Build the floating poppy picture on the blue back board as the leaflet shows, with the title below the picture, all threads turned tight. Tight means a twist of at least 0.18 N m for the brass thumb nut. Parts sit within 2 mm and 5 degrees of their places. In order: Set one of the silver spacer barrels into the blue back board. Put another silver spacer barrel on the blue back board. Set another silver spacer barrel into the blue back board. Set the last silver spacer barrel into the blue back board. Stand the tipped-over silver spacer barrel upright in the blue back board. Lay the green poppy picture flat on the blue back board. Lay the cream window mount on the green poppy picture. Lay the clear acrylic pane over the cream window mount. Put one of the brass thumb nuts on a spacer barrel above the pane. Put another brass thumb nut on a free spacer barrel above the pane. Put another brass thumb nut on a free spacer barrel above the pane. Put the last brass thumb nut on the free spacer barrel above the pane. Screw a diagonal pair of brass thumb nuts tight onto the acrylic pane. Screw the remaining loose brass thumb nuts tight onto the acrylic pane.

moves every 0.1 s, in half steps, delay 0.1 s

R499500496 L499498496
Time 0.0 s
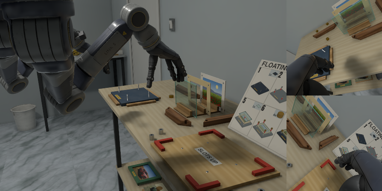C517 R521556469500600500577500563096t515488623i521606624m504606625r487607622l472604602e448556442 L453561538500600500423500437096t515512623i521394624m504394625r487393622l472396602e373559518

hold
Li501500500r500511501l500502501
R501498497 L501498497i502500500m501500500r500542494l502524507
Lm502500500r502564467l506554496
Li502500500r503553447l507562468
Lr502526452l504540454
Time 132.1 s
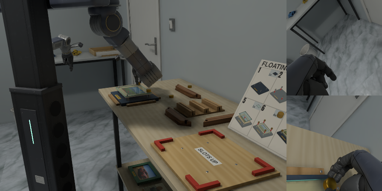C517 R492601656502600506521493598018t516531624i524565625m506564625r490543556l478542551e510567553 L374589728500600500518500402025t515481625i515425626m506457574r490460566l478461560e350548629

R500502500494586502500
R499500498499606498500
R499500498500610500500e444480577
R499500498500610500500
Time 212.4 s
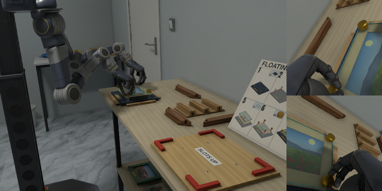C517 R479602602500600500600500500012t514534623i523568626m505552620r490543556l478542551e420583537 L492602655500600499404500530008t519465623i522449622m508434626r490457556l478458551e394569683

R495484504501458502500t501495500i500503499m500506501r500500501 L500458517502486499500t497505500i500495500m499498499r500500501
R494492502501426502500t500489501i500508499m500514504r500499502l500500503 L494452511502478499500t498512501i500486502m499492500r500503503l500500503
R496494500500412500500i500506500m501515504r500498506l500499504 L481452495500474500500i501485503m499495500r500502506l500501504
R499492498501408497500t500492501i500502500m501512503r500499504l501497504e488500490 L472452489500470500500t499509501i501487502r500501504l501503506
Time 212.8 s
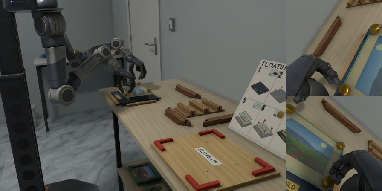C517 R478600603499600500593501538027t515526624i524574625m506563622r490542557l478542552e413584537 L491593658501600500402501518025t516473623i522437624m507428625r490459558l478458552e395568684

R506486498501420497500i500498500m501507502r500499506l501498505e550490453 L469456486501468502500i501494501r500500503l501502505
R513474499502448499500i500497500r500499505l500500503e590480440 L464460484501466502500r500500502l500500503
R530472510500468500500m500502501r500499505l500500503e607470450 L458468484500464500500r500500502l500500502
R554486522500470500500r500500502 L450478483500462500500i500499500r500500502
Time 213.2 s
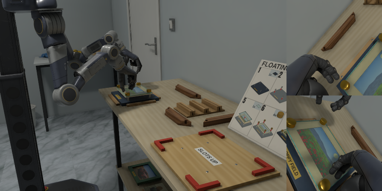C517 R481595603500600500563500578037t515521624i524573625m507572625r490540564l478540558e420582530 L484584655500600500400500493036t515479624i523428625m506427625r490460562l478460558e395570682

R574498530500468500500r500500501 L446492482501462502500r500500502
R581502531500466500500l500500501 L448510481501464502500r500500502l501500501
R581506531502466499500 L453524484501464502500r500500502
R576512531502468499500 L458536484501464502500r500500502e472522466
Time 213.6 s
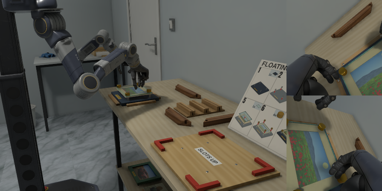C517 R497595609500600499542501591037t515520624i524573625m506573625r490540566l478539559e444572526 L473584651500600500406500465037t515479624i523427625m506427625r490460565l479461559e391574676

R561520524502470499500 L463544486500464500500e467522465
R535534512502478499500 L466552489500464500500
R512536504502486499500 L471554492501466502500
L483554494501472502500
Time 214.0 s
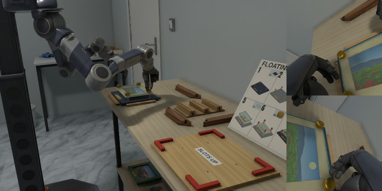C517 R508600614500600500523500597037t515520624i524573625m506573625r490540566l478539560e457564529 L466594648500600500420500440037t515479624i523427625m506427625r490460566l479460559e384580667

R497504499 L492542497500480500500
L496520500
L498504501
L498500501500500500500
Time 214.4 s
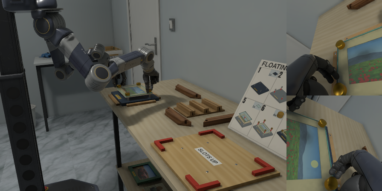C517 R508602614500600501521500598037t515520624i524573625m506573625r490540566l478539560e456564530 L464602648500600500428500431037t515479624i523427625m506427625r490460566l479460559e380582662

hold
L497498499
hold
hold
R496498501
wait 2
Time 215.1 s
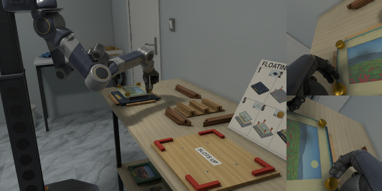C517 R508602614500600500522500598037t515520624i524573625m506573625r490540566l478539560e456564530 L464602648500600500428500431037t515479624i523427625m506427625r490460566l479460559e380582662

R497498499
Rt500503500i500497500m500497500 Lt500497500i500503500m500503500
R500498500t500511500i500488500m500488500 L498500494t500489500i500511500m500511500
Rt500512500 L498502490t500489500i500511500m500512500
R500498500499504498500t500503499i500498499m500498499 L497502493499504498500t500498500i500501500m500501500
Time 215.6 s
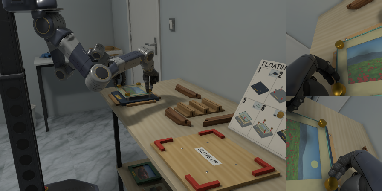C517 R508602614500600500522500598025t515526624i524566626m506567626r490540566l478539560e456564530 L464602647500600500428500431025t515474624i523433625m506433625r490460566l479460559e380582662

R499498498498510501500t500507498i499498499m500498498r500500498l501500498 L497500497499512498500t501492498i500502499m500501499r500500498l500500498
R499498498500526500500t501515495i499494497m499494496r500500497 L497500497500528500500t503483494i499506497m500505496r500500497
R497498499500544500500t502521493i498490497m499490496l501500497 L497500499500544500500t503476492i499512496m499512495l500500497e461506481
R497498499500564500500r500500497 L496500500500564500500t502479493r500500497
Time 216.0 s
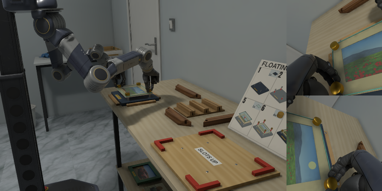C517 R508602614500600500536500593019t515531623i524565625m506565624r490540564l479540558e455566530 L464602646500600500418500443019t515469623i523436625m506435624r490460564l479460558e377582660

R498498501499578498500t503519493i498488496m500489496r500500497l501500498 L497498499500580500500r500500497l501500498
R498498501499590498500l500500498e475524529 L497498499499590498500m500510497l501499498
R498498501500600500500r500500497l500500498 L498498501499600498500r500500497l501499498e497490553
R498498501500608500500i498488497l500500498 L498498501502606499500l500500498
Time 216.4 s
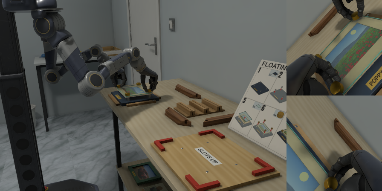C517 R508602614500600500583501556018t515532623i524565625m506564624r490540561l479540555e448571533 L464602646500600499400500501017t515469623i524436624m505436625r490460561l479460555e368584653

R498498501499610498500 L496500500500610500500
R498498501497610499500i498489497m500491497r500501498l500501498e530482578 L496500500498610501500i498510497r500499497l500500498
R497498499498610501500 L496500500498610501500
R499496498500610500500 L497498499500610500500
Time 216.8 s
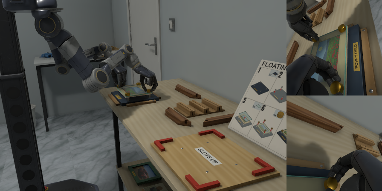C517 R508602614500600500597500477018t515531623i524564625m506564624r491540558l479540553e450571548 L464602647500600500433500574017t515468623i524436625m506436625r490459558l479460553e375575679

R499496498500610500500t503520493r499501498l500501498 L497498499500610500500i498511497r499499499l500499499
R497496499498600501500 L497498499498602501500
R497496499498582501500e520452576 L497496499499584503500
R497496499498558501500t503521493r500502499 L496496500501556502500m500510495r500499499l500499499
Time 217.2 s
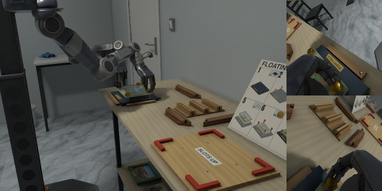C517 R508602614500600500553500415018t515531623i524564625m506563625r490541556l478541551e455563568 L464602647500600499504501600017t515468623i523435625m506436625r490458557l478459552e393562692

R496496500500528500500 L496496500500526500500
L495496498500508500500
hold
hold
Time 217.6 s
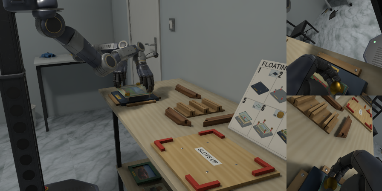C517 R508602615500600500536500407018t515531623i524564625m506564625r490543556l478541551e457559574 L464602647500600499522501598017t515468623i523436625m506436625r490458556l478458551e400559692

hold
hold
R499496496
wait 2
R499496496500494500500t502517495i499491497m500493497 L495496498502494499500t501485495i499509498m500508497r500499500
R499496496500480500500t501506498i500497499m500497499 L495494498502480499500t500494498i500503499m500503499
R499496496500444500500t500499500i500501500m500501500 L494496496501446502500t500501500i500499500m500499500r500501500e450526498
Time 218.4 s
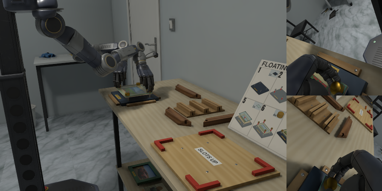C517 R508602615499600500538500408018t515531623i524564625m506564625r490543556l478541551e457559574 L464602647500600500520500598018t514468623i524436625m506436625r490458556l478458551e400559692

R499496496502410499500t500498500i500502500m500502500 L494496496501410502500t501502500i500498500m500498500r500501500
R497496497502394499500i500502500m500502500 L494496496500394500500
R497498497500392500500i500502500e479538405 L497498497502390499500
R499500496500392500500m500501500 L500500496502390499500
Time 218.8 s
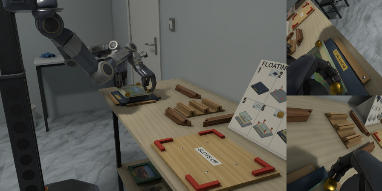C517 R508601614500600500583501445023t516528624i524566625m506565625r490543556l478541551e453567559 L463602647500600500463500593022t514470623i524434625m506432626r490458556l478458551e384568689

R499502498500390500500e471524413 L502500495500392500500i500501500m500502499
R499502498500390500500i500499500 L501498497500392500500m500502499
R499500498500392500500 L499498498502392499500
R499498498502398499500r500499501l500499501e504490445 L499498498502398499500
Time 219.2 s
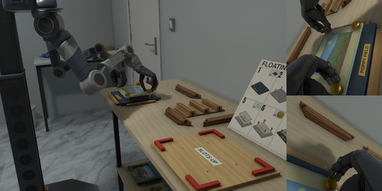C517 R508602614500600499597501524024t515528624i524567625m506566625r490543556l478541551e448573540 L464602646500600499406500535022t514471624i524434625m506433625r490458556l478458551e370580667

R501498497502406499500r500499502 L499500496501406502500
R502500499501410502500 L497504497501410502500
R501502502499410503500l500500501 L498504501503410501500
R500500500501420502500i499499500 L499500503503420501500
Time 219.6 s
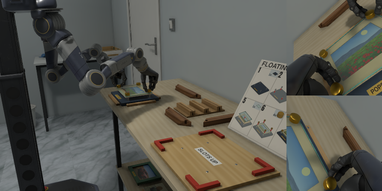C517 R508601614500600499556500583024t515528624i524567625m506567625r490542557l478540552e451569530 L464602646500600499407500463022t514471623i524435625m506433625r490458556l478458551e370583655

R498496501503454501500 L501496502502454499500m500502500
Lm500501500
L496498500499498498500
Lt501498500
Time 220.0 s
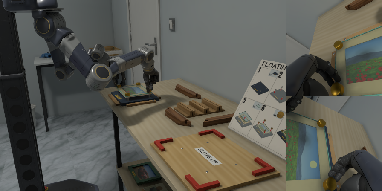C517 R509601614500600500521500598024t515528624i523567625m506567625r490542558l478541552e457564530 L464602646500600500427500431023t514472624i524435625m506434625r490458556l478458551e380582662

hold
Lt500499500
hold
R497500499
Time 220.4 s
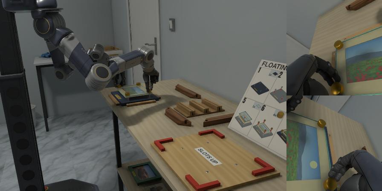C517 R508601614500600500522500598024t515528624i523566625m506567625r490542558l478541552e457564530 L464602646501600500427500431022t514471624i524434625m506433625r490458556l478458551e380582661

R497502499
Ri501500500
hold
hold
R498500501500504500500t500503501i500495500m500496500r500498508l501498507 L498500501500504500500t501502500i500505500m501499500r500502510l501503509
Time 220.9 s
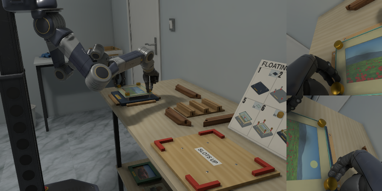C517 R508602614500600500522500598024t515528624i524567625m506567625r490542558l478541552e457564530 L464602646501600500427500431022t514471624i524434625m506433625r490458556l478458551e380582661

R498500501500510500500 L498502501500512500500
R497500499500528500500i500495500m500495501r500499507 L497502499500528500500t501498500i500501500m500501500e474504495
R497500499500546500500t500504499i499497499m500499499 L496502500501546502500t501489498i499503499m500505499r500499501l500500501
R497500499500566500500t502514495i498493497m500495497r500500498l500501499 L493502498499566503500t501485497i498505498m500507498r500500497l500500497
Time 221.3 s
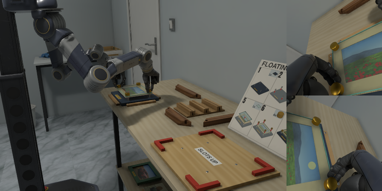C517 R508602614500600500536500593020t515529625i525564626m506564626r490540565l479539559e455566530 L464602646500600500417500444022t515472624i524436626m506433625r490460566l479461560e376582660

R497500499497580499500t503522492i498490496m499492495r500500497l501500497e470526516 L496500500498580501500t501485496i498508498m500507498l501500497
R496498500497592499500t503522492i498489496m499491496l501501497 L498498501499590498500t500485495i498510496m500508497r500500497
R496496501500602500500i498487496m499490496r500500497 L498498501499602498500t500484494i499511496m500509496r500500497l501499498
R499496503500606500500t503521493i498486496r500500497l501501498 L498500501499608498500t501481493i499511496m500510496l500500498e516470620
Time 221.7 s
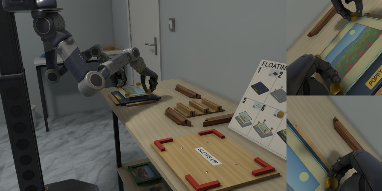C517 R508602614499600499584501554017t514532624i524564625m506564624r490540563l479539556e448571533 L464602646499600500400499503018t516469624i523436625m506435625r490460562l479461557e368583654

R499498503499608498500m500490496l500500498 L496500501499610498500t501480493r500500497l500500498
R498496501499610498500t504522492r500500497l500500498e533480580 L496498501500610500500i498509497r500500497l500500498
R500496500499610498500l500500498 L498498501498608501500l500499498
R500496500497610499500 L498498501498608501500
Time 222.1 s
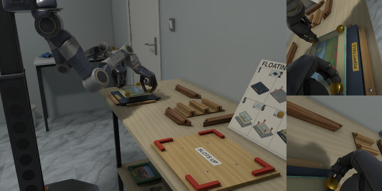C517 R508602614500600501597501475017t514531624i524563625m506563624r490540560l479540554e450571548 L463602647500600501435499576017t515468623i524437625m506435624r491460559l479461554e375574681

R500496500498610501500i497488496r500501498l500501498 L498496501500610500500r499499498l500499498
R498496501500600500500 L499496498500600500500
R498496501500582500500e517452573 L499496498498582501500
R498494501500554500500t506523492m500492497r499501499l500501499 L497496499500554500500r500498499l500499499
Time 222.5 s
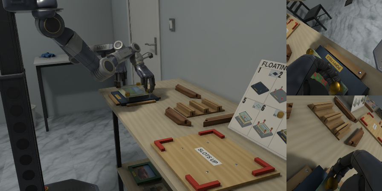C517 R508603614500600500552500415017t514531624i523563625m506562624r490541557l479541552e455563568 L464602647500600500505500600017t515468623i524436625m506435625r490459557l479459552e394562693

R497494499501524502500 L497496497500524500500t500488496i499507498m499507497
Rt505520493i499490496m500493497l500501499
R497496499500500500500t504517494i499490497m500494498r500501499
Rt503516495i499491497m500495498 Li499506498r500499500
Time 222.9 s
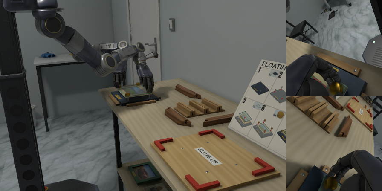C517 R508602614500600500536500407017t515531624i524564625m506562625r490542557l478542551e457559574 L464602647500600499522501598018t515468623i524437625m505435625r490458556l478458551e401558693

Rr500501499
Ri498490497
R499494498
hold
R499494498t503517495m500494498
Rt503519494i498488497m500492497
Rt504521492i498487496m500491496
R499494496t503517494i498490497m500493497 Lt501490497i499504499m501505498
R499492498500494500500t501506499i499497499m500498499 L497496497500494500500t500497499i500501499m500502499
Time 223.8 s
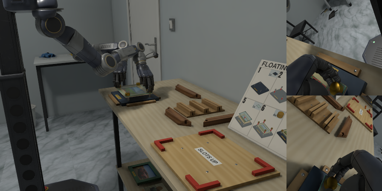C517 R508602615500600500537500407017t515531624i524564626m506563625r490543556l478542551e457559574 L464602647500600500522501598018t515469623i524437625m505435625r490457556l478458551e401558693

R499492498500480500500t500499500i500501500m500501500 L497494497500480500500t500501500i500499500m500499500
R501492497500444500500t500498500i500502500m500503500 L497496497502446499500t500502500i500498500m499498500
R500494496502410499500t500497500i500503500m500503500 L497496497502410499500m500499500e418544488
R496498495500394500500 L497498497500394500500
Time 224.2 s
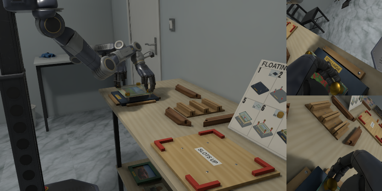C517 R509601615500600500563500422022t515528624i524565626m506565625r490543556l478542551e456562569 L464602647500600500492500600022t514471624i524435625m505433625r490457556l478458551e395561693

R496502495500392500500e480538403 L499500496500392500500
R499502496500390500500 L500500496500390500500
R499502498500390500500r500499502l500499502 L501500497500390500500i500501500
R497500499500392500500r500497503l501498503e475514424 L501498497502392499500
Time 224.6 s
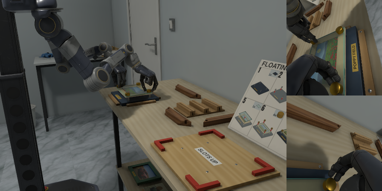C517 R508601614500600500600500494025t515527624i524568626m506567625r490543556l478542551e451570548 L463602646500600499421500562023t515471623i524434625m505432625r490457556l478458551e375574682

R499500498500392500500r500497503l501498503 L499498498502392499500
R501500497501398502500m500501500r500499505l501498503 L499498498500398500500t500499500m500502500
R501500497503406501500l500499505 L499500498501406502500
R501500497501410502500r500499503 L497504499501410504500m500501500
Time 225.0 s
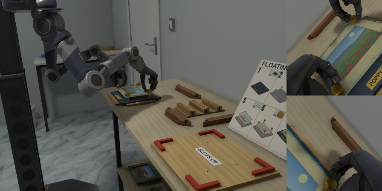C517 R508601614500600499575500566026t515527624i524568626m506567625r490540561l479539555e448571534 L464601646501600498401501487022t514472624i524435625m505434625r490457556l478458551e367583656

R500500500500410500500r500500502l500500503 L496506501503410503500
R501498502501420502500i500499499r500500502l501500502e550458490 L499502503503420501500
R500498500501454502500r500500502 L500496500502454499500
Rr500500502
